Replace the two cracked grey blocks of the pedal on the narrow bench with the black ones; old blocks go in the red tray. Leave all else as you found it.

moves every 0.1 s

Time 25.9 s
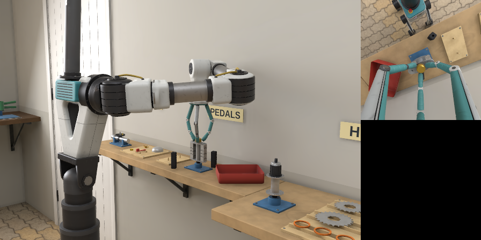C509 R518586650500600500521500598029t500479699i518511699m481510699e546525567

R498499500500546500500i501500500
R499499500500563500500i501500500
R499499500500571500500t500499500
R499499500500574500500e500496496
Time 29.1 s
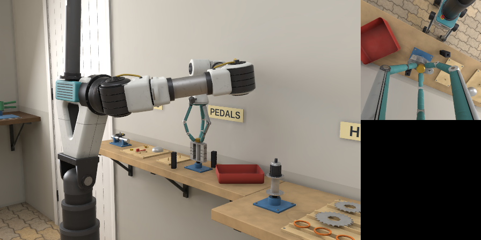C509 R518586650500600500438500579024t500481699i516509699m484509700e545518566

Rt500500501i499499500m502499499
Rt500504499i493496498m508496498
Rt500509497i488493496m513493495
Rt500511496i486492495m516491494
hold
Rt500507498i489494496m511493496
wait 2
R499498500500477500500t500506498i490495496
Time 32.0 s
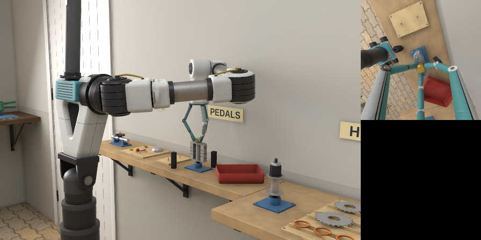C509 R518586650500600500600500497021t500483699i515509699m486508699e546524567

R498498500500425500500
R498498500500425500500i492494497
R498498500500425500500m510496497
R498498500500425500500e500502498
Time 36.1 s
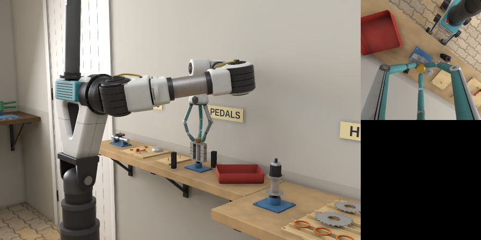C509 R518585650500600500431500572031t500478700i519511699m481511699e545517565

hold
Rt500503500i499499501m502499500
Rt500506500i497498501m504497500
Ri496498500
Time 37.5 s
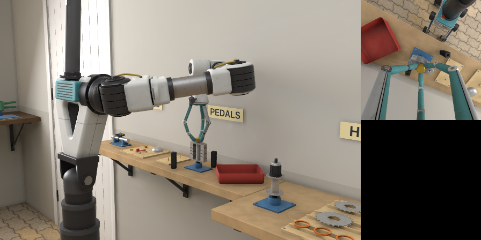C509 R518586650500600500438500578021t500483699i515508699m485509699e545517565

R499498501500454500500
R499498501500435500500e501505498
R498498500500428500500
R498498500500426500500t500508498i491494497m510495497
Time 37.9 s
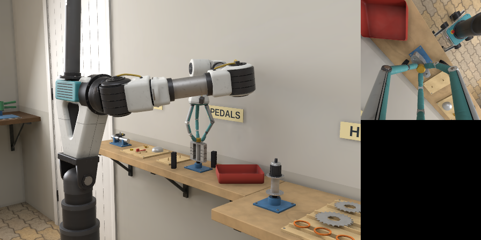C509 R518586650500600500405500532021t500483699i514509699m485508699e545519566

R498498500500425500500t500509497i490493496m511494496e501505498
R498498500500425500500t500507498i492494497m509495497
R498498501500425500500m509496497
R498498501500425499500i493494497e501504497
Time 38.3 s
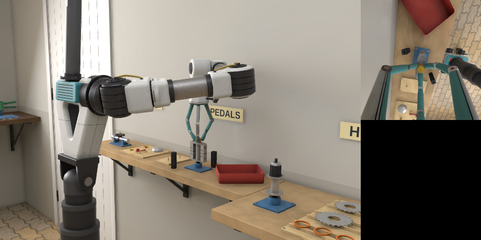C509 R518586650500600500413499451021t500483699i514509699m485508699e545520566

R498498500500425500500
R498498500500425500500t500508498i491493497m511495497
R498499500500426500500t500506498i493494497m508496497
R498498500500426500500e501504496
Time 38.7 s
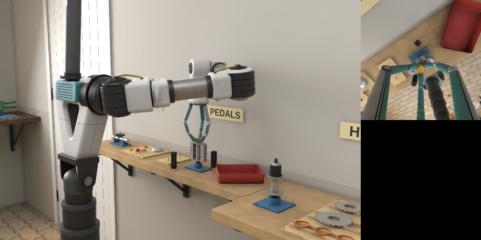C509 R518585650500600500477499403021t500483699i515508699m485508699e545522566

R498498500501425500500
R498498500500425500500
R498499500500425500500
R498498500500425500500
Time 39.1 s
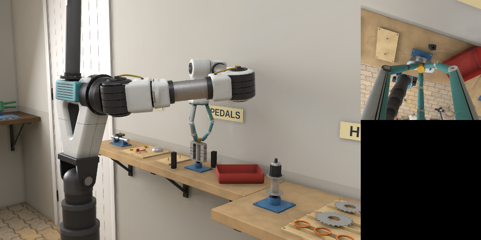C509 R518585650500600500548500412021t500483699i515508699m485508699e545523567

R498498500500425500500e501504496
R498498500500425500500
R498498500500425500500
R499498500500425500500
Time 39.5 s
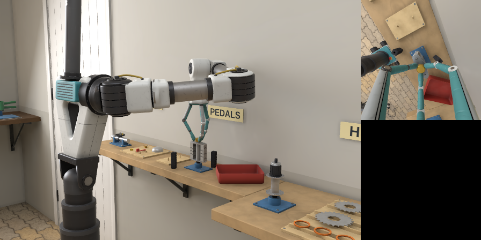C509 R518585650500600500599500486021t500483699i515509699m485509699e546524567

R499498500500425500500e500502498
R499499500500425500500t500507498i491494497m509494497
R499499500500426500500t500508497i490493496m511493496
R498499500500426500500t500510497i488493496m512493496
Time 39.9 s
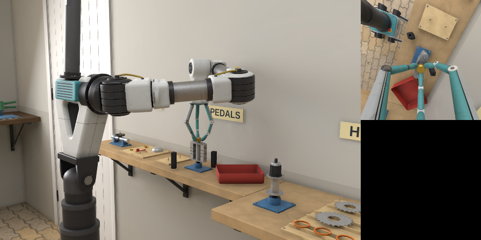C509 R518585650500600500577500564021t500483699i515508699m485509699e546525567

R499499500500429500500
R499497500500448500500
R498496500500470500500
hold
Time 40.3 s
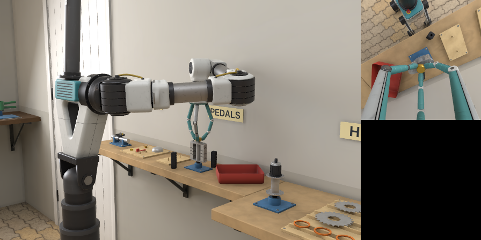C509 R518585650500600500523500597021t500484698i514508699m485509699e546526567

hold
hold
hold
R499491500
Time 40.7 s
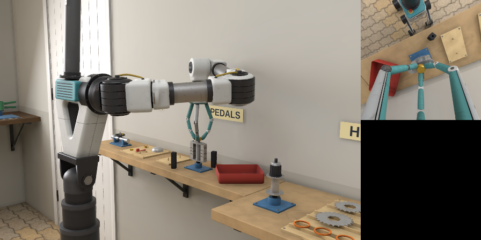C509 R518585650500600500520500598021t500484698i514508699m485509699e546526567

R498485498500502500500
R495482492500508500500
R490486484500515500500
R484503472500527500500e501498475
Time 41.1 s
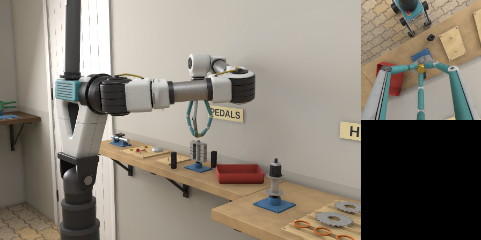C509 R517580647500600500530500595020t500484698i514508699m485509699e546524566

R479522463500535500500t500505499i493495497m508494497
R478542460500538500500
R479554463500535500500
R484560472500527500500m508495497
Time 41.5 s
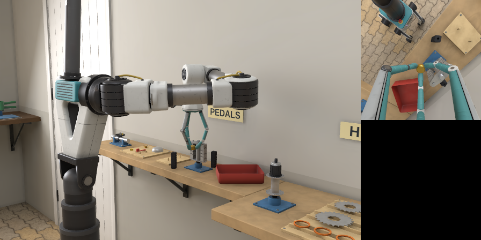C509 R511593635500600501565500576021t500483699i515508698m485508699e546528555

R488560481499519500500
R493554490
R496546496t500507498i491495497m509495497
R498533499t500508498i490495497m510494497
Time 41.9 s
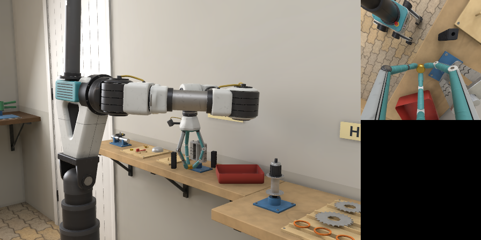C509 R509609631500600500573500568021t500483699i515508698m485508699e546536551

R498522500t500506499i493496498m508496498
R498511500501500500500t500502499i498498499m503498499
Rt500499500i501500500m499500500
R499500500t500498500m499500500
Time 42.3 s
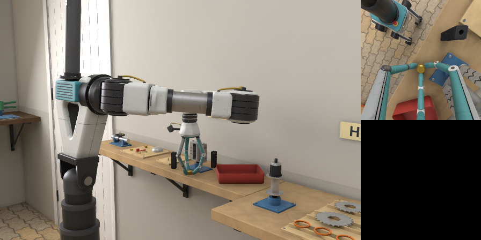C509 R509615631500600500574500568023t500482699i516508699m484509699e546539551

Rt500498500i501501500m498501500
Rt500497500i502501500m498501500
Rt500495500i505503500m496503500
Rt500495500
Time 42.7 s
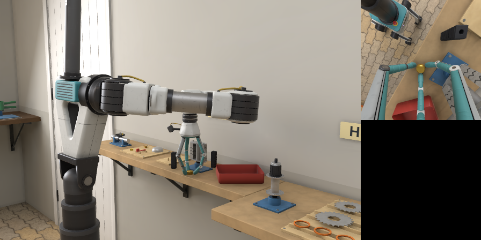C509 R509615631500600500574500568030t500478699i518510699m482510699e546539551

Rm497502500
Ri502501500
hold
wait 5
R499488500t500498500i502502500m498501500
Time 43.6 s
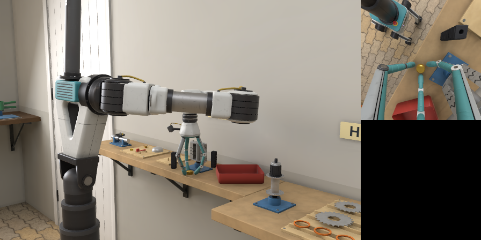C509 R509615631500600500574500568037t500475699i522512699m479512699e546539551

R499476500500502500500t500496500i503502500m496502500e500488497
R498459501500507500500t500493500i506504500m494504500e501481497
R498447502500515500500e500476501
R497435503499527500500
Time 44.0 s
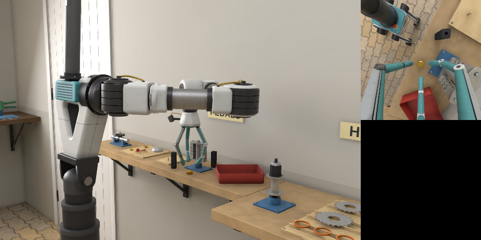C509 R509603632500600501580500560051t500468699i528516699m473516699e546534551

R497427506499538500500
R498426508500549500500
R501431511500555500500e498468511
R503442514500559500500e498471511
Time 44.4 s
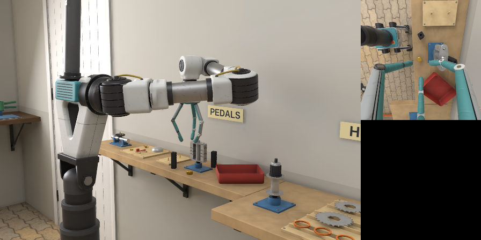C509 R509580634500600501599500512052t500468699i528516699m472516699e546524554

R506454517500561500500e497473514
R508467519500561500500
R510478521500561500500
R512493522500561500500
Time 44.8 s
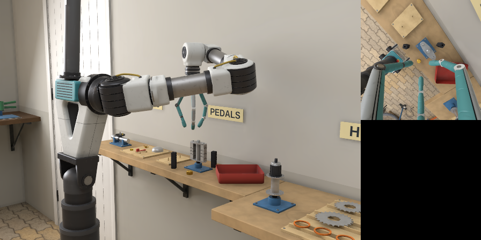C509 R512569640500600500585500447052t500468699i528516699m472516699e545516560

R515507525500561500500
R518523527500559500500e500503514
R518536526500554500500
R514542519500539499500
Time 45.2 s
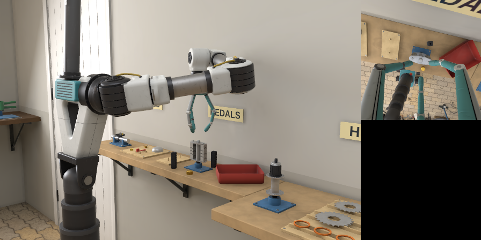C509 R518577649499600500536500407052t500468699i529516699m472516699e545516565

R507542511500524499500
R502535505
R499525501t500502500i498499500m502499500
R498514500t500504500i497498500m504498500
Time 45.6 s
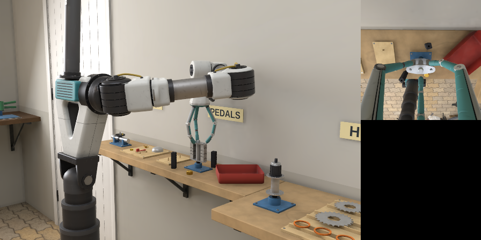C509 R519588651500600500522500402050t500469699i528516699m473516699e545521567

Rt500504500i497498500m504498500
Rt500504500i497498500m503498500
Rt500504500i497498500m503498500
R499499500t500504500i497498500m503498500
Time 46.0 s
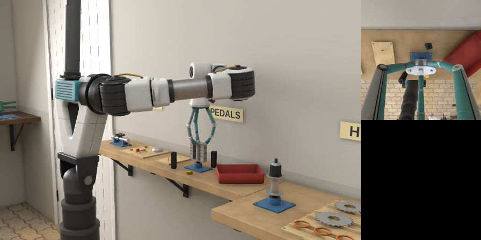C509 R519589651500600500522500402041t500474699i524514699m477514699e545522566

Rt500504500i497498500m503498500
Rt500499500i497498500m499500500
Ri497499500
Rt500499500i496499500
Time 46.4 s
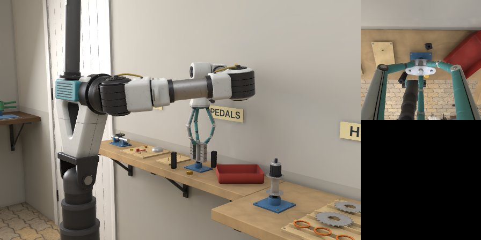C509 R519589651500600500522500402038t500474699i521512699m477513699e545522566

Ri496499500
Ri499500500m501499500
Rt500505499i494497499m507496499
Rt500507498i492496497m509495497
R498498500t500503499i495498498m505497498
R498493500t500503499m506496498
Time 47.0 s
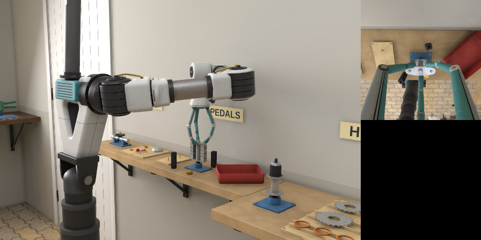C509 R520589651500600500522500402034t500477699i518509698m478513699e545522566

R498487500i495499499m507495498
R498482500
R498482500i494499499
R498486500
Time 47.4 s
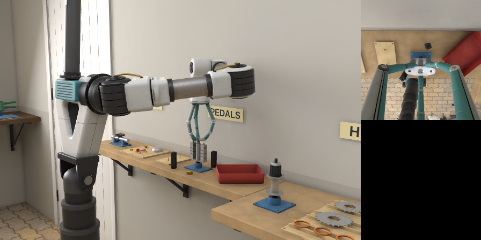C509 R519584651500600500522500402033t500477698i518509699m478513699e545520566

Rt500504499i494500499m508495498
R499496500
hold
hold
R495491494
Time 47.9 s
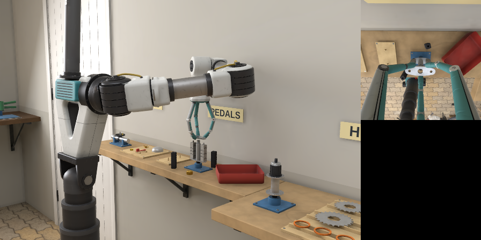C509 R519583651500600500522500402033t500477698i517510699m477513699e545519566

R491485486
R484488471500499500500
R479501459
R478526457e502512460
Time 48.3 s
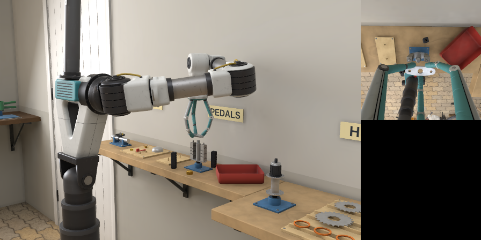C509 R516580644500600500523500403033t500477698i517510699m477513699e545519561

R480547462500499500500
R485561473
R489564482
R493559490
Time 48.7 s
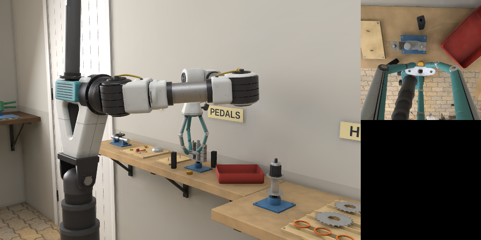C509 R511595634500600500523500403033t500477698i517510699m477513699e546526552

R496551495
R498537499
R498524500t500502500i496500499m507496498
R498512501500499500500t500501500i499500500m502499500
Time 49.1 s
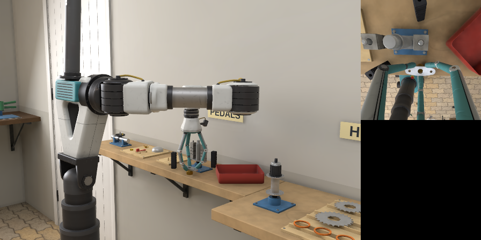C509 R510612632500600500523500403033t500477698i517510699m477513699e546532551

R498504500t500499500i501500500m499500500
Rt500499500i501501500m499501500
R499499500t500498500i502501500m499501500
Rt500497500i502502500m498501500
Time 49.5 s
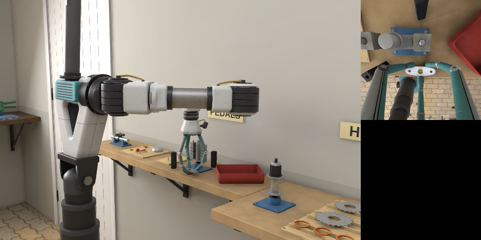C509 R510613632500600500524500403037t500476699i519511699m476514699e546533551

Rt500494500i506504500m495503500
Rt500495500i507505500m496502500
Rt500496501i506504501m499501500
hold
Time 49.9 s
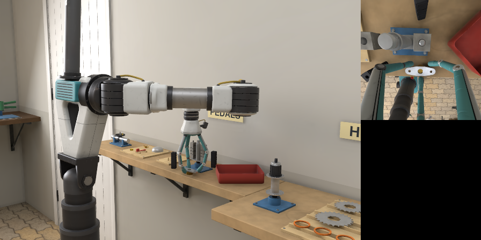C509 R510613632500600500524500403050t500469699i526515699m472516699e546533551

hold
Rt500499500i501500500
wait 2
R499487500
R500474500501501500500t500503500i497498500m502499500e499488494
R503458500504504502500t500505500i495497500m504498500e498483482
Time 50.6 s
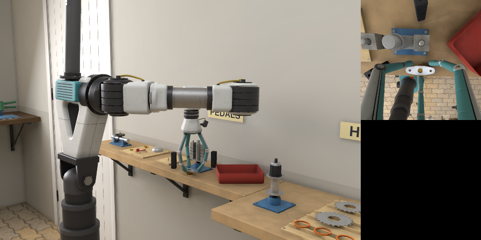C509 R511610632500600500524500403050t500468700i527516700m473516699e546532551

R507447500508509506500t500505500m504498500
R517437499515517513500i497498499
R526433499522524521500t500507499i492495498m508495498
R534443498526531529500t500502500i498499500m502499500
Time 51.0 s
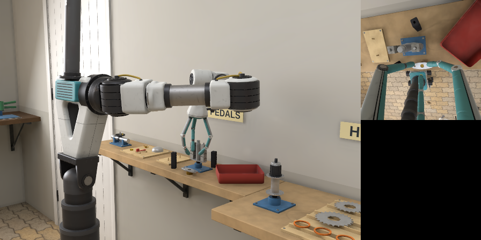C509 R514592633490598514508515401037t500475699i521512699m478513699e544528537

R538460499528534535500t500499500i501501501m499500501
R539489501527533539500m497502501
R536514505524530538500
R522530511517522528500i501501500
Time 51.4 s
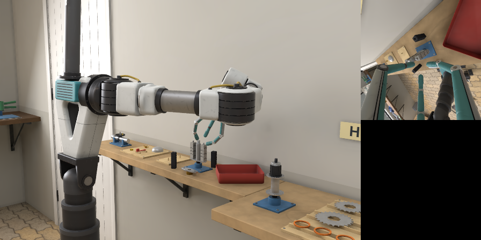C509 R524583635463579549463536414038t500474699i522512700m478513699e535534513

R506534518510513517500
R494527519505506507500
R490519517t500502500i497498500m502499500
R492510510t500505500i496497500m504497500
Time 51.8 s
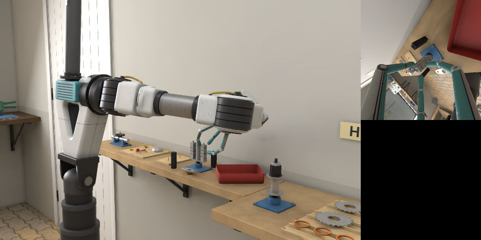C509 R526592642459568560448537423038t500474699i522513700m478513699e534538511

Ri496497500
R497501501t500505500i495497500m504498500
Rt500504500i495498500m504498500
Rt500504500i495498500m504498500
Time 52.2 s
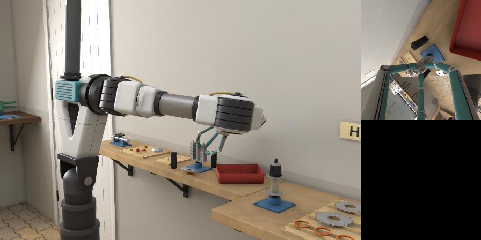C509 R525594643459568561448537423025t500481699i516509700m483510699e535539512

Rt500504500i495497500m504498500
Rt500505500i499500500m501500500
Rt500503499i495497498m505497498
Rt500506497i489493495m511494496
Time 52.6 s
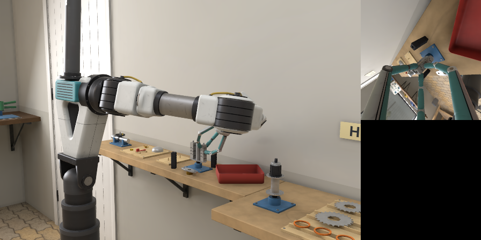C509 R525593643459568561448537423021t500484700i514509700m484510700e535539512

Rt500508497i487491495m513492495
Ri488492495
Ri489493496
Rt500506498i492495497m510494496
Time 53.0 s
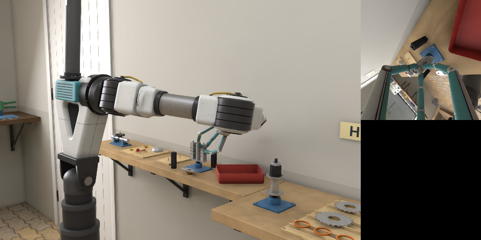C509 R525594642459568560448537423018t500484699i512507698m485508699e535539512

hold
Ri493496498
hold
R498495501t500505498i494496498m509495496
R498489501m509495497
R498478501t500505499i494496499m508495497e499493497
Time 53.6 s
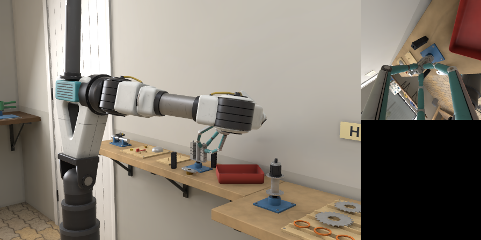C509 R525592643459568560448537423019t500484698i512507698m486509699e535538512

R498466501m509494497e500489499
R498457501t500506498i492495498m510493496
R498452500t500507498i491495497
R498455500
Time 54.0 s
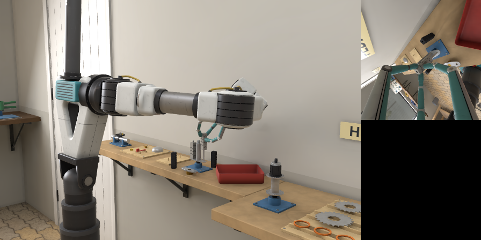C509 R525581643459568560448537423019t500484699i512508699m486509699e535535512

R498463500m510492496
R498475501
hold
Rt500504499i500499500m507494497
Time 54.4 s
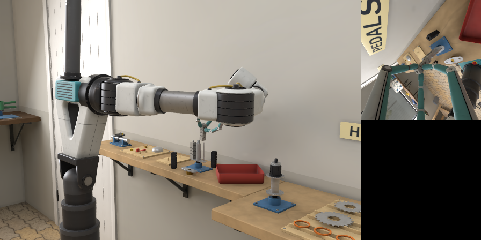C509 R525572643459568560448537423016t500484699i510506698m486509699e535533513

hold
R498498500m507493497
Ri498500500
R499499499500500499500
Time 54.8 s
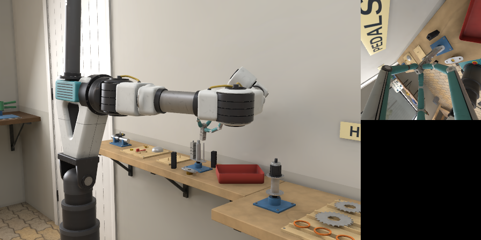C509 R525572643459568561448537423017t500484699i511506699m486509699e535533513

R502502495503500491500
R507506490505499480500
R514513482507498463500
R520519475506496448500t500505498i499500500m506492497
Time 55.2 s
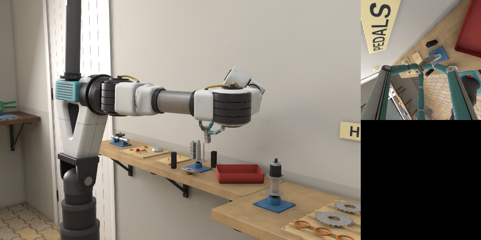C509 R529575639476573564460553425017t500484699i510506699m486509699e532533508

R525524472501493438500
R528526471493491435500
R530527473481489436500t500507498i498499499m508492496
R532527475471490439500i497498499m509491496
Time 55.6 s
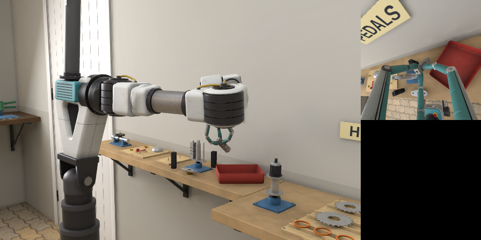C509 R541585630523578558510557419017t500484699i510506699m486508699e527532499

R535526476461490445500t500508498m510491496e529498541
R536526477453490452500m509491496
R537529478446491462500
R534535481444493473500t499507498
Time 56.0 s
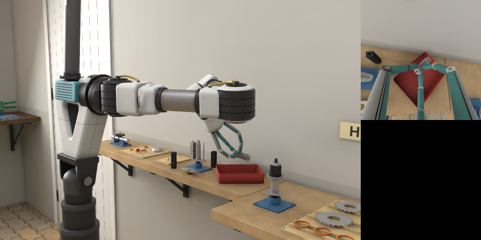C509 R556594620560576524538499407016t500484699i510506699m486508699e537531515

R524542486456496483500
R513545491472498491500
R504539494i499499500
R500528497t500504499i499500500m505494498
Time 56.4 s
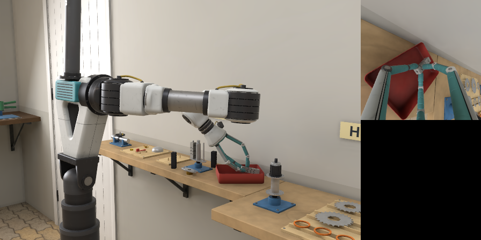C509 R561608616568573502538466414017t500484699i510506699m486508699e543535533

R499516499t500501500i499500500m502498500
Rt500499500i500500499m499500500
Rt500499500i501500500m499500500
Rt500498500i502501500m499501499
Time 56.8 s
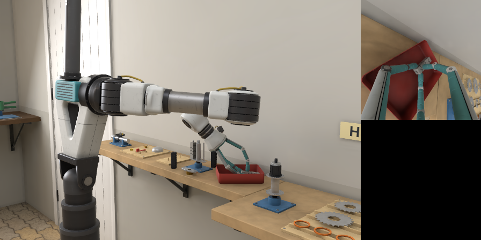C509 R561611616568573501538466414020t500482699i510506698m484509700e543537534

Ri503502500m498501499
Rt500496500i504502500m497502500
Rt500497500i506503500
Ri506503501
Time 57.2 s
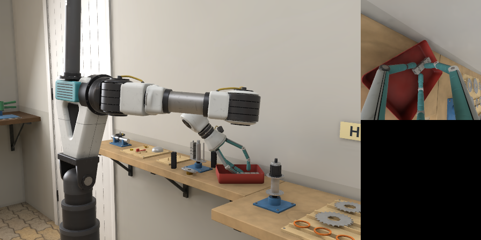C509 R561611616568573501538466414029t500478699i516509699m481511699e543537534

Rt500499500
hold
Ri501501500
Ri501501500
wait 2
R498488500e499492497
R497476500500501500500t500497500i503501500m497502500
